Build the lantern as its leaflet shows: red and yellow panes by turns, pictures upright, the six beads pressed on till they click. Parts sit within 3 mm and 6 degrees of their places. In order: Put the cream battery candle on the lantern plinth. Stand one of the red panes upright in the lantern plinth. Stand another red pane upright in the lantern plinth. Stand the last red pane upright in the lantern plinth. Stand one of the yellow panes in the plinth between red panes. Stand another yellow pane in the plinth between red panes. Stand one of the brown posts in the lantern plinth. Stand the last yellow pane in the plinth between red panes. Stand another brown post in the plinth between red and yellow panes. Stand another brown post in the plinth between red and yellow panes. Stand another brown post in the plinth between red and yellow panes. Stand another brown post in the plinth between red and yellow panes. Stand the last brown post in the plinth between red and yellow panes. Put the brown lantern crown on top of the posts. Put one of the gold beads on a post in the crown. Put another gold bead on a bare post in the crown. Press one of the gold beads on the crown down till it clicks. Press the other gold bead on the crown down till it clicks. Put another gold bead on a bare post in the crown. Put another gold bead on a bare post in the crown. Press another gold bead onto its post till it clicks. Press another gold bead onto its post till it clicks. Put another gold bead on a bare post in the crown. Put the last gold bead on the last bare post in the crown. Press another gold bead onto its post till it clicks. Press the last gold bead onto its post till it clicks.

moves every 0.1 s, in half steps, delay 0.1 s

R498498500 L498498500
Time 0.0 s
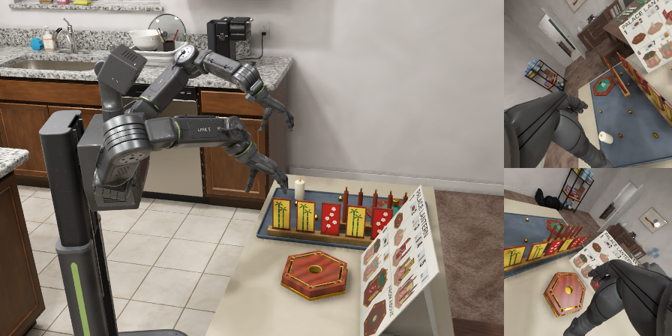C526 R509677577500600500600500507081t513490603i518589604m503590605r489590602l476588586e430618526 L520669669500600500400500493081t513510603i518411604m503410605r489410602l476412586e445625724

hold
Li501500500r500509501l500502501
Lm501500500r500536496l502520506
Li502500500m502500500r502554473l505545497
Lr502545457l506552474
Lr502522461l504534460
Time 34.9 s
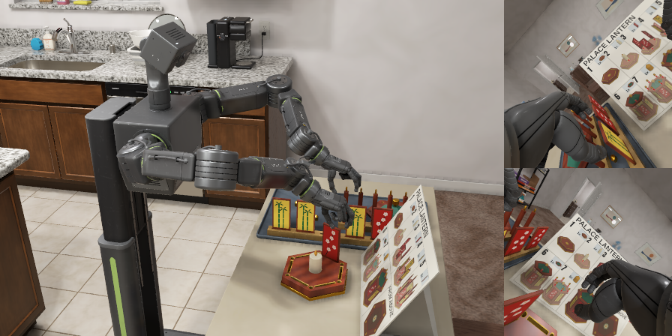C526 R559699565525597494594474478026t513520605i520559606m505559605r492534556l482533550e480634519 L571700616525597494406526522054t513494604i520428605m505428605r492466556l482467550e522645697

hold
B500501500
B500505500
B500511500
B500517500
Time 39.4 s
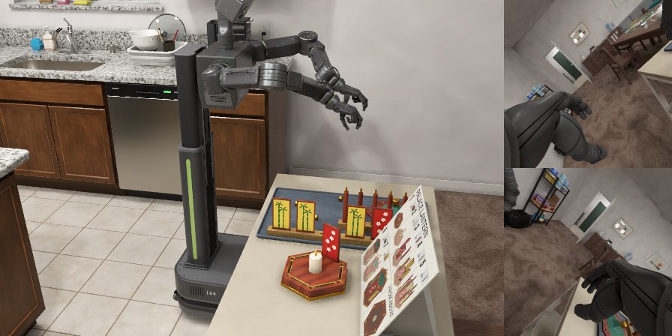C526 R599699748525597494594474476026t513520605i520559606m505559605r492534556l482533550e518634705 L612699799525597494407526524054t513494604i520428605m505428605r492466556l482467550e565645881

B520524467
B523528462
B526532457
B529535452
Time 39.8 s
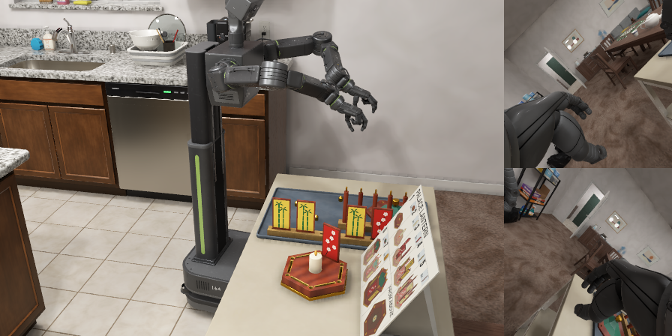C526 R604699742524597490590474465026t513520605i520559606m505559605r492534556l482533550e518634708 L623700791524597491410526535054t513494604i520428605m505428605r492466556l482467550e587645877

B532538447
B535541442
B538544438
B541547434
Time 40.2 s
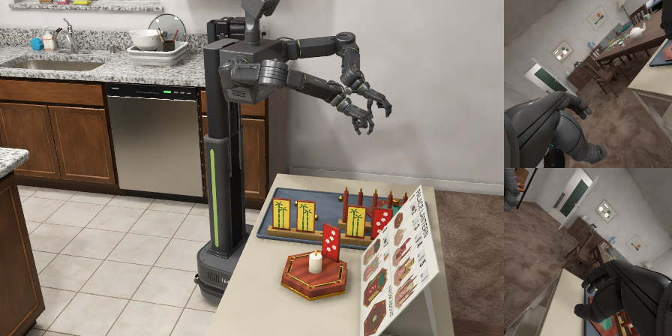C526 R608699733522597487584474452026t513520605i520559606m505559605r492534556l482533550e519634711 L634699778522597487416526548054t513494604i520428605m505428605r492466556l482467550e607645871

B543549431
B545551428
B547553426
B548554423
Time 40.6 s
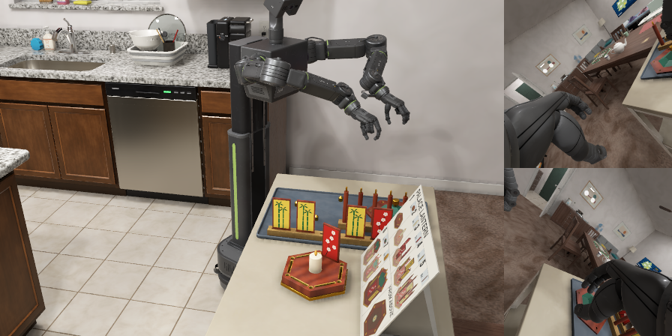C526 R612699719519597483572474436026t513520605i520559606m505559605r492534556l482533550e520634716 L647700758519597483428526564054t513494604i520428605m505428605r492466556l482467550e639645855

B549555422
B550556421
B551557420
B551557419
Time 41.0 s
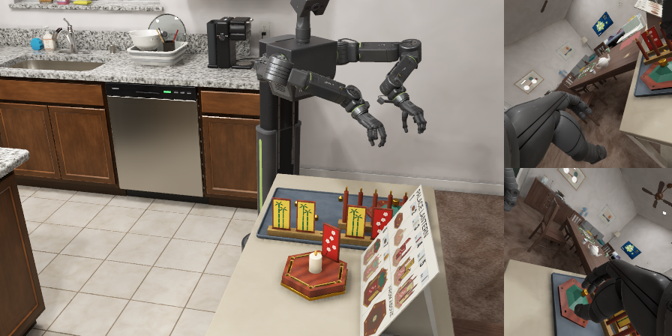C526 R614699703514597479556474421026t513520605i520559606m505559605r492534556l482533550e523634722 L657700733515597479445526579054t513494604i520428605m505428605r492466556l482467550e671645829

B550556419
B550556420
B549555422
B548554424
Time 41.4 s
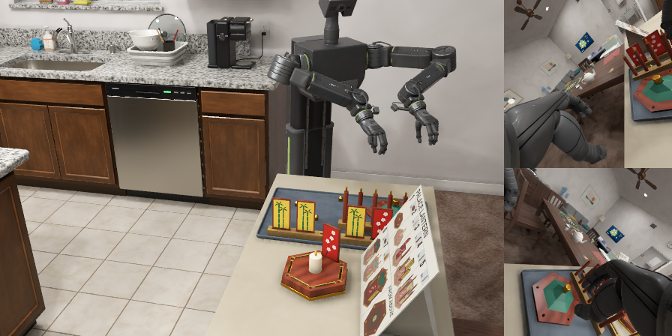C526 R610699685508597476533474409026t513520605i520559606m505559605r492534556l482533550e529634727 L660700702509597476467526591054t513494604i520428605m505428605r492466556l482467550e701645787

B547553425
B545551427
B543549431
B541547435
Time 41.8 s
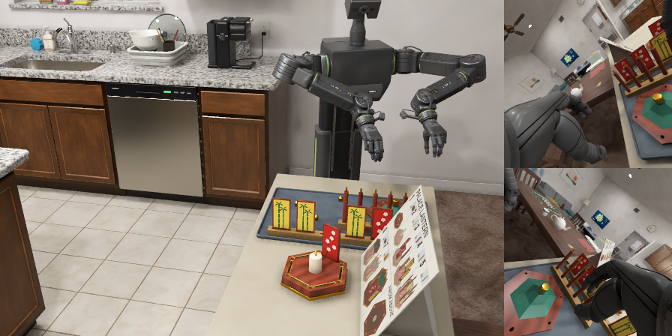C526 R605699672503597475515474404026t513520605i520559606m505559605r492534556l482533550e532634729 L657700680504597474485526596054t513494604i520428605m505428605r492466556l482467550e712645760

B538544438
B535541442
B533539446
B530536451
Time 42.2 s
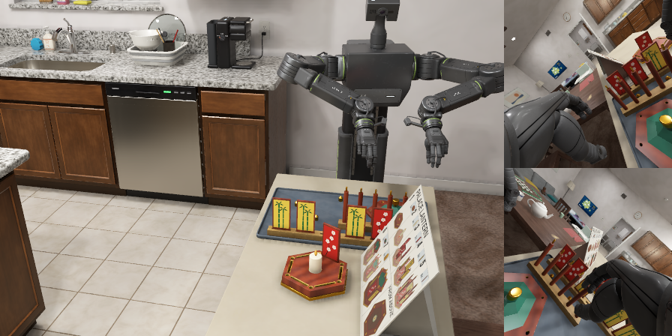C526 R597699661498597474495474403026t513520605i520559606m505559605r492534556l482533550e538634731 L650700659499597474505526596054t513494604i520428605m505428605r492466556l482467550e720645721

B526531456
B523527462
B520524468
B516520473
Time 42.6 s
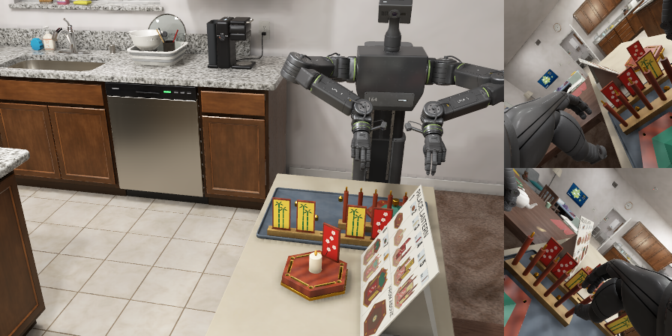C526 R592699656496597475485474404026t513520605i520559606m505559605r492534556l482533550e540634732 L644700647496597475515526595054t513494604i520428605m505428605r492466556l482467550e721645704

B512516479
B509511485
B505507491
hold
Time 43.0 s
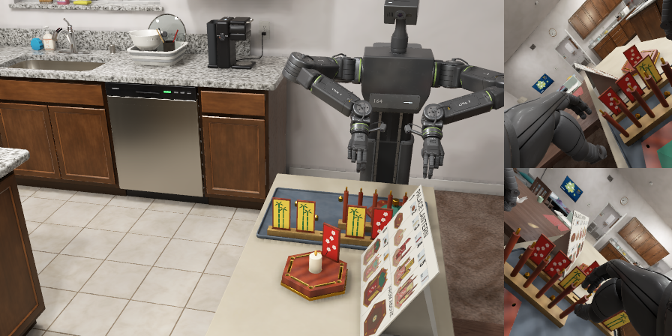C526 R589699653494597475480474405026t513520605i520559606m505559605r492534556l482533550e542634732 L641700642494597475520526594054t513494604i520428605m505428605r492466556l482467550e720645693

hold
hold
hold
hold
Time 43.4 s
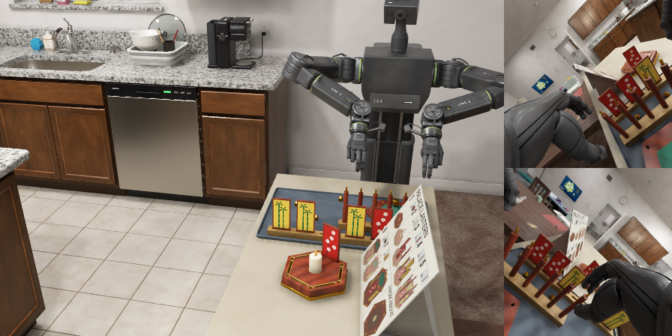C526 R589699653494597475480474406026t513520605i520559606m505559605r492534556l482533550e542634732 L640699642494597475521526594054t513494604i520428605m505428605r492466556l482467550e720645692

hold
hold
hold
L491498486t500495500i500504500m500504500
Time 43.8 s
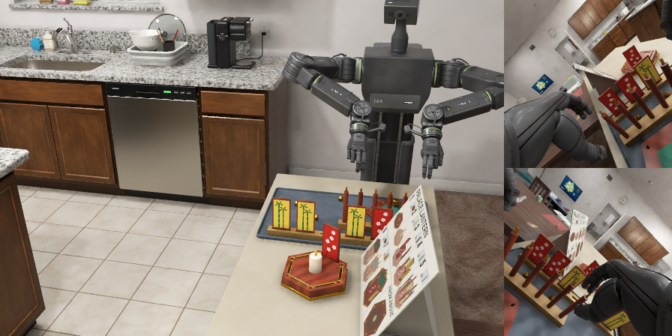C526 R589699653494597475480474406026t513520605i520559606m505559605r492534556l482533550e542634732 L640700642494597475521526594054t513494604i520428605m505428605r492466556l482467550e720645692

L478500463502500499500t500490500i500510500m500510500
L459504432504502499500t500487500i500512500m500512500
L446506407506502498500t500496500i500502500m500502500e421508481
L436506391506502498500t501483497i499508499m500507498r500500498l500500498e398510481
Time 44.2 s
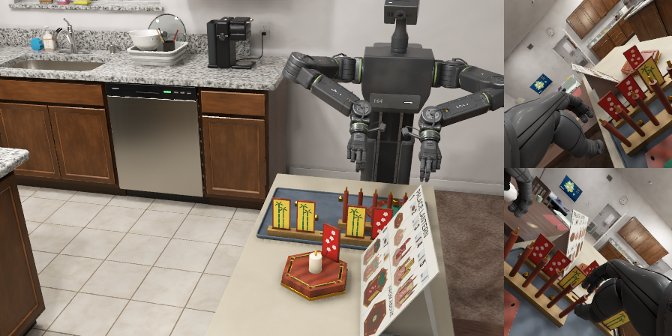C526 R589699653494597475480474406026t513520605i520559606m505559605r492534556l482533550e542634732 L636700634495597477521524595034t513484604i520438605m505437605r492466556l482467550e716646690

L432504386504502501500t500499500i500504500m500504500r500500499l501500500e382516485
L435510389504502501500t500498500i500504500r499500500
L440518398t501489498i499506499m500507499r500500499l501500500
L457528428500500500500t500501500i500500501m501500500r500500501l500500501
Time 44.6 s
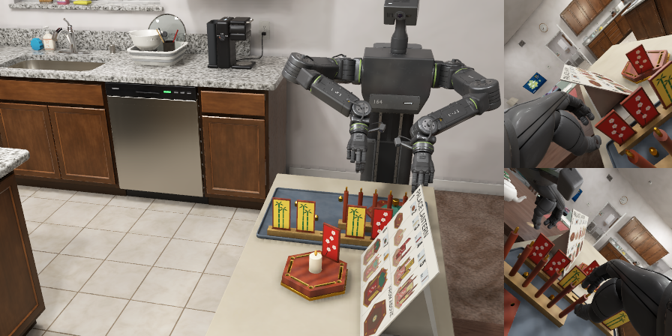C526 R589700653494597475480474406026t513520605i520559606m505559605r492534556l482533550e542635732 L625702615496598481523519595026t513480604i520441605m505441605r491466555l482467550e697648687

L477538459i500499500m500499500l500501500
L493530486l500500501
L501516496498500501500
hold
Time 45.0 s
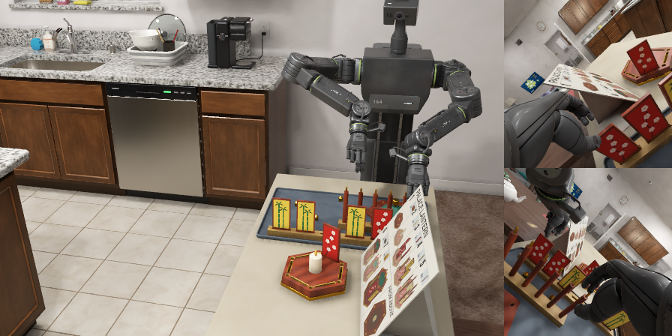C526 R589699653494597475480474406026t513520605i520559606m505559605r492534556l482533550e542635732 L620708607496598482523519596026t513480604i520441605m505442605r492466556l482467551e683656688

hold
Ll500500499
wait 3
L504498505
hold
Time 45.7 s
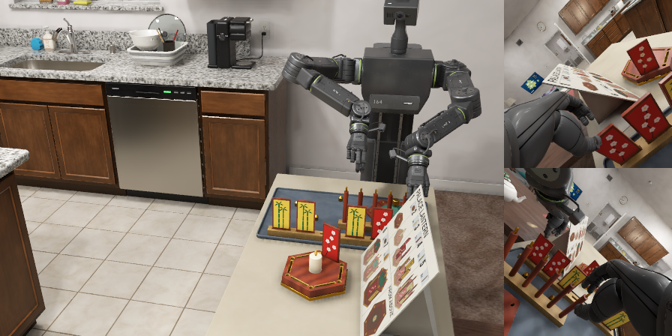C526 R589699653494597475480474406026t513520605i520559606m505559605r492534556l482533550e542635732 L620708607496598482523519595026t513480604i520441605m505442605r492466556l482467550e683656688

hold
L503498503
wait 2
L503510503
L503524503
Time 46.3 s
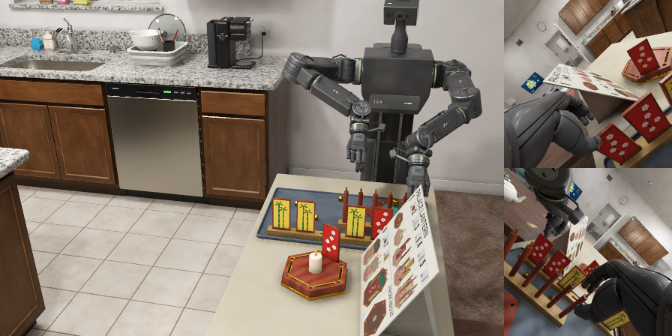C526 R589699653494597475480474406026t513520605i520559606m505559605r492534556l482533550e542635732 L620708607496598482523519596026t513480604i520441605m505442605r492466556l482467550e683656688

L501536504
L501542504
L501540504
L501536504
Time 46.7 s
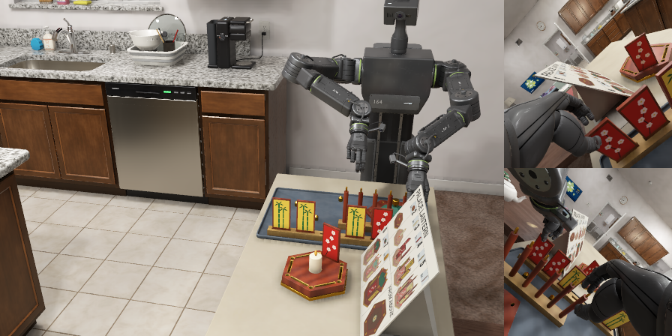C526 R589699653494597475480474406026t513520605i520559606m505559605r492534556l482533550e542635732 L620714607496598482523519596026t513480604i520441605m505442605r492466556l482467550e682660689

L501522504
hold
L503502503
hold
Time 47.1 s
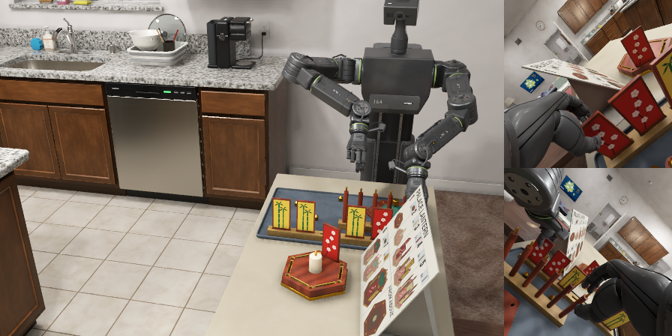C526 R589699653494597475480474406026t513520605i520559606m505559605r492534556l482533550e542635732 L620718607496598482523519596026t513480604i520441605m505442605r492466556l482467550e681662689

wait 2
Lt501490501i498508501m498509502
Lt501487501
Li499508500m499510500
Li499508499m500507498
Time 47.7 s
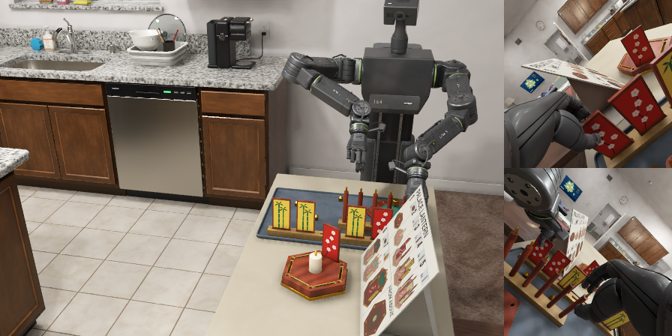C526 R589699653494597475480474406026t513520605i520559606m505559605r492534556l482533550e542635732 L620718607496598482523519596011t514471605i518448606m503449607r492466556l482467550e681662689

hold
Lm500504498
Lt499496498i500504499m500505498
Lt499495497i500505499m500506498
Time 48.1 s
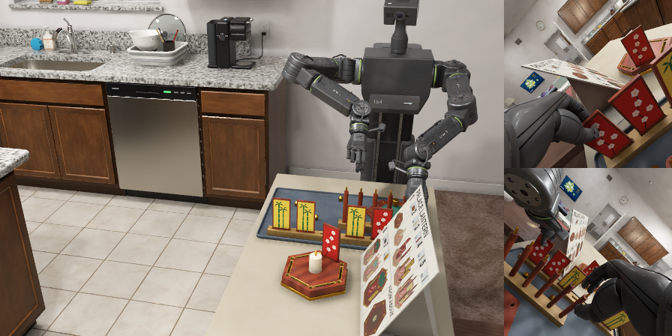C526 R589699653494597475480474406026t513520605i520559606m505559605r492534556l482533550e542635732 L620718607496598482523519595004t514469605i517453606m503453606r492466556l482467550e681662689

Lt499493496i500506499m501507498
Lt499491496i500507499m501507498
Lt499488496
hold
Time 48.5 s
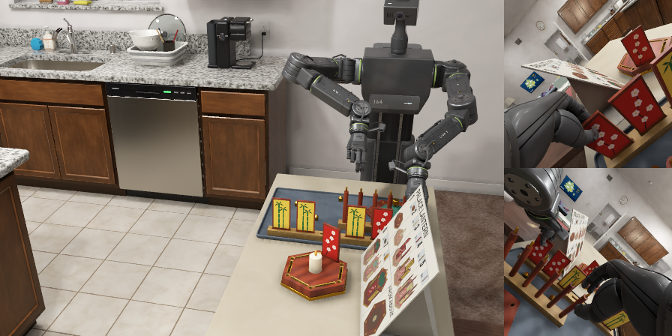C526 R589699653494597475480474406026t513520605i520559606m505559605r492534556l482533550e542635732 L620718607496598482523519596002t513470604i518455606m504456606r492466556l482467550e681662689

hold
hold
L501482504e496488501
L501462504e499476498
L501432504
